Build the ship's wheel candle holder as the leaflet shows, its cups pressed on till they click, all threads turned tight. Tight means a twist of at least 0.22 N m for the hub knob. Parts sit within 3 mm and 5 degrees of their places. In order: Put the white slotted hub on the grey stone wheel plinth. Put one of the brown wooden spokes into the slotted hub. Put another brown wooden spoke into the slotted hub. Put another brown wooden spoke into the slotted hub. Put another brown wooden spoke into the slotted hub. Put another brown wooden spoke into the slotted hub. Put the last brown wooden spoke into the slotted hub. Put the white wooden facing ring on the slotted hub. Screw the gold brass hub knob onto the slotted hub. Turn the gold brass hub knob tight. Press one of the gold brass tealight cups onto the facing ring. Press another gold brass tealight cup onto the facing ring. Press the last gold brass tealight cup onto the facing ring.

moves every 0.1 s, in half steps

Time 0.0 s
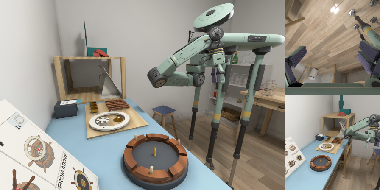C516 R601533420516597480532514594120e521529441

hold
R500494500
R500480500e500482500
R500466500e500466500
R500462500e500460500
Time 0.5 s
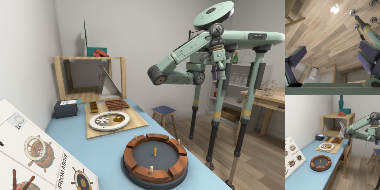C516 R601528420516597480532514594120e521526441

R500470500e498470500
R500486500
hold
hold
hold
hold
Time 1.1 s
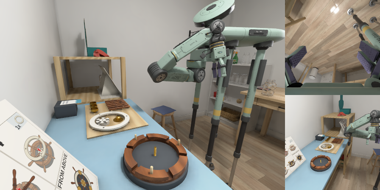C516 R601525420516597480532514594120e521522441

hold
B505504500
B513512500
B524521500
B532529500
B539535500
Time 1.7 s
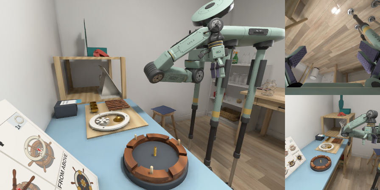C516 R594525412515597480532515594120e513521433

B543538500
B544539500
B543538500
B541537500
B535531500
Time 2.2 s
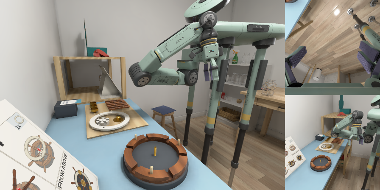C516 R574525389516597480532514594120e494522410

B529525500
B519517500
B509508500
hold
hold
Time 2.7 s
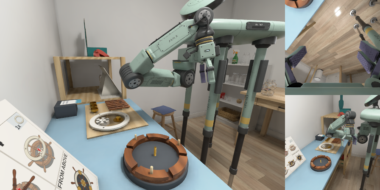C516 R567525380516597480532514594120e486522401

hold
hold
hold
hold
R484504504502498504460e485494522
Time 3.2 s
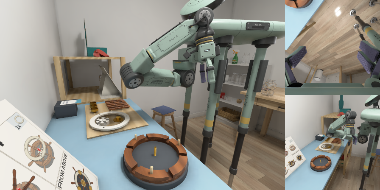C516 R567525380515597480531514594120e487522402

R465510507503494506460e472488550
R437518512506490511460e455484585
R415526517508488515461e448478614
R396530522509484519500e451472637
R382534525509482523500e460468655
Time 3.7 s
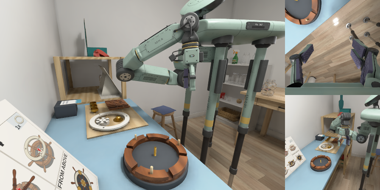C516 R547531384505599487519512597089e476517425

R374536526507482525500e477460662
R372536527508482527500e493454660
R374534526508482527500e510448652
R374534524508482527500e525442646
R370536525506482528500e541438642
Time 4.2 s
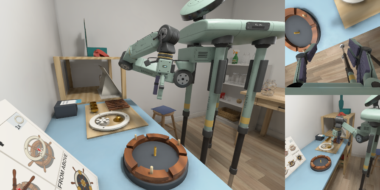C516 R514541391484599493501507600078e475506464

R372536525504482528500e535468614
R374534524502482528500e528496591
R376534522500482528500e529504581
R374534524500482528500e526516575
R374534524500482528500e521532566
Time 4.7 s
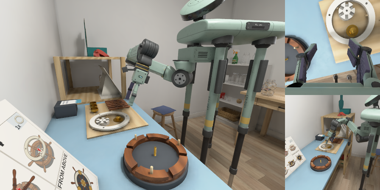C516 R481550398463593491483503599078e483504489

R370536523498482529500e520544562
R376538520496484529500e520548558
R385538519495484527500e519550552
R397542517497486523500e518544544
R419546513496490519500e515542534
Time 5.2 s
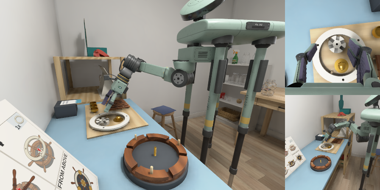C516 R452561403447583483470500595078e488515503

R442546507496492515500
R470540502
R488532500
R498518496498500502500
hold
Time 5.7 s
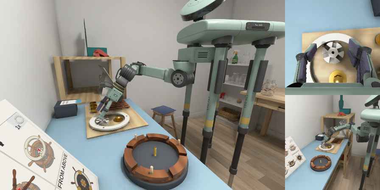C516 R446569404443580480467500594078e489522506

hold
hold
R502512502
R504524503
R505534505
R502534504
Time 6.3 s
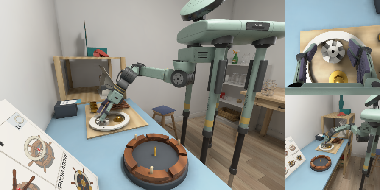C516 R447573405443580480467500594078e489525507

R502532502
R500526500
R500516500
R500504500
hold
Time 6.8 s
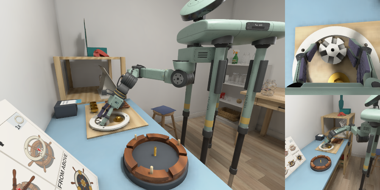C516 R447578405443580480467500594078e489528507

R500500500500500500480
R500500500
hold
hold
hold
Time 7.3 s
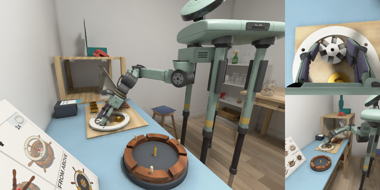C516 R447578405443580480467500594067e489528507

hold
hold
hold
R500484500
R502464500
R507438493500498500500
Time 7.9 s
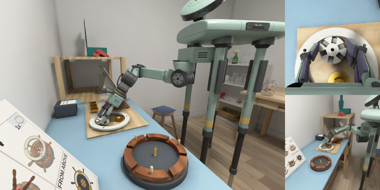C516 R447575405443580480467500594066e490526507

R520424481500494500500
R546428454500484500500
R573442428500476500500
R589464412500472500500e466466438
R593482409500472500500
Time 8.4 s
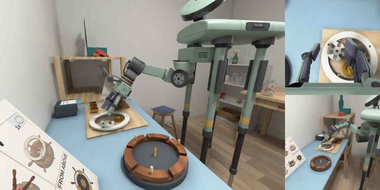C516 R460560392446580472454500589059e485517499

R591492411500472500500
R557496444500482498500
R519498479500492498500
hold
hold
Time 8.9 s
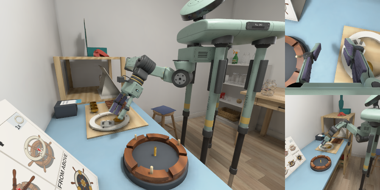C516 R473558380451580465442500582058e480514488

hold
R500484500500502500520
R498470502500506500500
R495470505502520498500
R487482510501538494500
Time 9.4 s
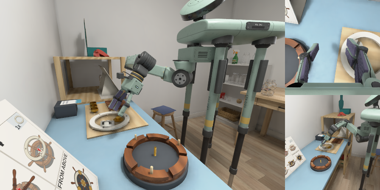C516 R472554381450580468447500585073e480511487

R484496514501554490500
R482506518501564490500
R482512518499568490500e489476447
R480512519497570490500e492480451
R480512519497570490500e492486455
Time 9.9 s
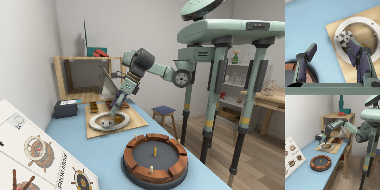C516 R468555385448585497500504600078e477505474

R482510516495568491500
R482510516495568491500e500480466
R482510518493568491500e507466475
R482508518491570493500e504478481
R484510516491568495500e496502484
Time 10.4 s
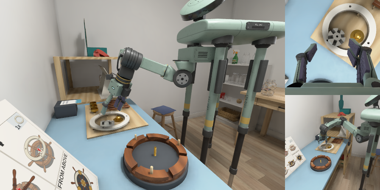C516 R463557389460590520558507581078e477501467

R484512516491564495500e494510487
R486512514492558497500e495510495
R486522516494544499500e496512502
R484536518496530499500
R486538516498516500500
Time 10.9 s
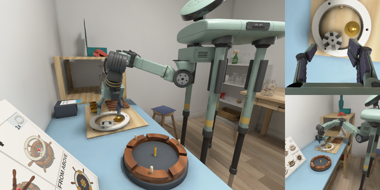C516 R459563393475592530588509547078e476504466

R491530511498506500500
R497516504
hold
hold
hold
R497510504498498500500
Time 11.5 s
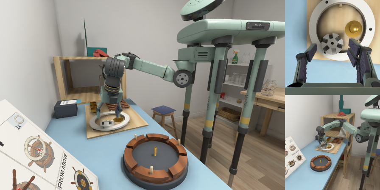C516 R458567395475592529589510544078e475507467

R493522509494498501500
R491532511
R491532511
R493530507
R493524507
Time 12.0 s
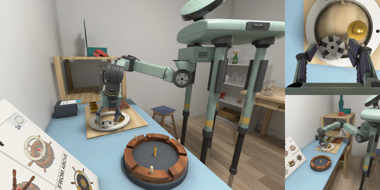C516 R456574397475593527589511545078e475511471

R497516504
hold
hold
R500498500500500502480
hold
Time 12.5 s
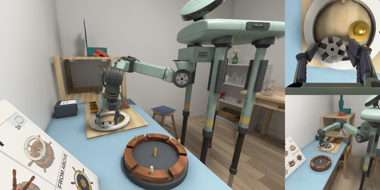C516 R456576398474593527589511545077e475512471

hold
hold
hold
hold
hold
